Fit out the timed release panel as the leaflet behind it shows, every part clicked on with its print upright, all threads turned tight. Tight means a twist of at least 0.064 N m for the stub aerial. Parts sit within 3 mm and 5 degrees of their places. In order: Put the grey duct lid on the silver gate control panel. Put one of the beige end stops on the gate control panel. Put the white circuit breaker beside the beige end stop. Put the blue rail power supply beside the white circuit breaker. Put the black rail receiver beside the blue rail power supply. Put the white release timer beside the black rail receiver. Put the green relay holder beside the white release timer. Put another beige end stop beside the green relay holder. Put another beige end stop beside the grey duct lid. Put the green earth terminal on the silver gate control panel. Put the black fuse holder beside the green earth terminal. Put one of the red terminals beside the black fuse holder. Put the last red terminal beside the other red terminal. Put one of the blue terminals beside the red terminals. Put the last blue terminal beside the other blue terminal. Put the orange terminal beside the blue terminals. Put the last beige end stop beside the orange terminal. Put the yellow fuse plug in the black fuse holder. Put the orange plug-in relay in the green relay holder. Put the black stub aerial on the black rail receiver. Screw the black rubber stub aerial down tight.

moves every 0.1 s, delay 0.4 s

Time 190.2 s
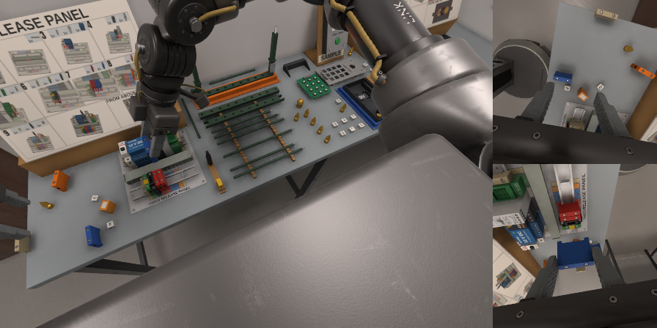C561 R450604320458587474553500415050e537530360 L396606280500600500456500590059e359516236

R501531501
R501521500
R500510500
R500503500
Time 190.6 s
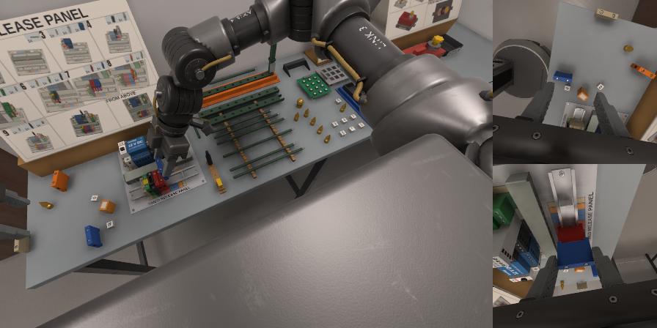C561 R450627320459587473554499416050e534546360 L396605280500600500456500590059e359516236

hold
hold
R498502499500501501500
R496504499
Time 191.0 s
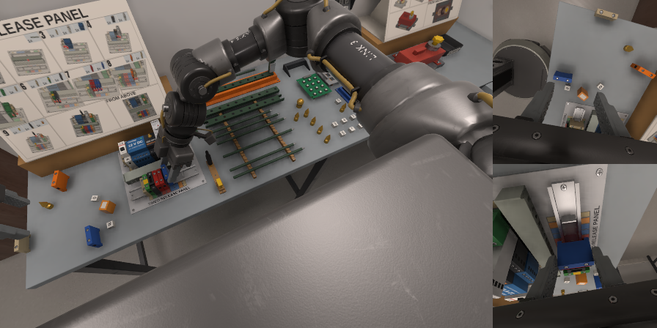C561 R450634320458587473553500415050e533554360 L396605280500600500456500590059e359516236

R497506499
R499506499
R500507499
R500508499
R500510499
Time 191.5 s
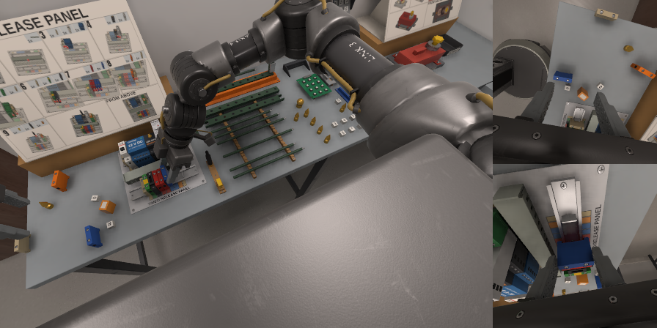C561 R449635320457587474553500415050e533555360 L396605280500600500456500590059e359516236

R500512499
R500513499
R499509500
hold
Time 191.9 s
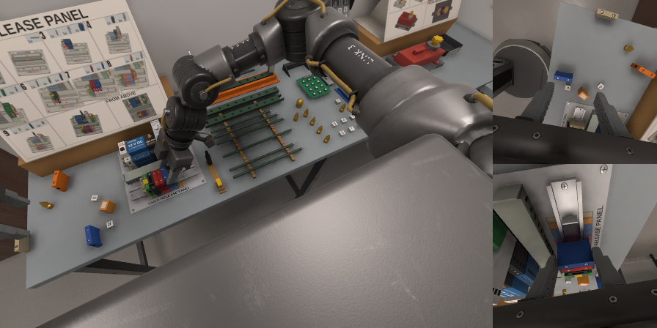C561 R448637320456586475552502415050e533557360 L395605280500600500456500590059e358516236

hold
R500505499
R500502499
R500499499
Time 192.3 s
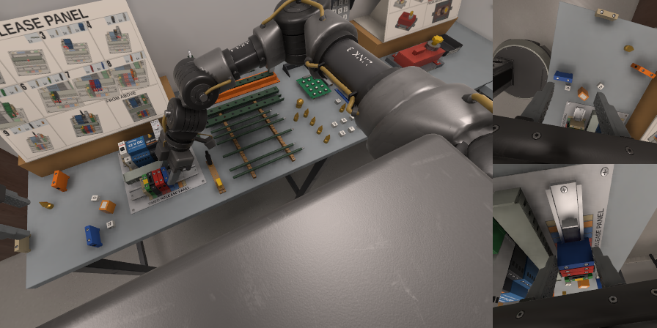C561 R448638320456586474552501415049e533558360 L395605280500600500456500590059e359516236

R499497499
hold
hold
hold
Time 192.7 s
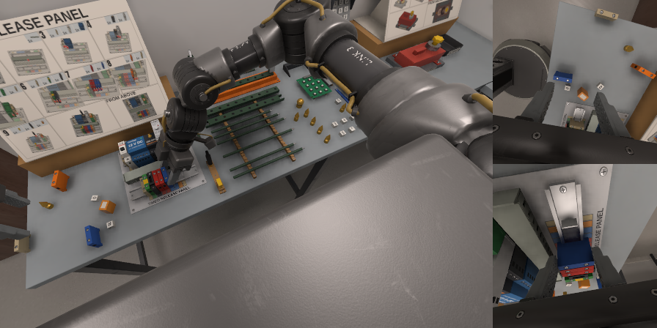C561 R449638320457587474551500414049e533557360 L396606280500600500456500590059e359516236

hold
R500500499500500500500
hold
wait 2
R500500500
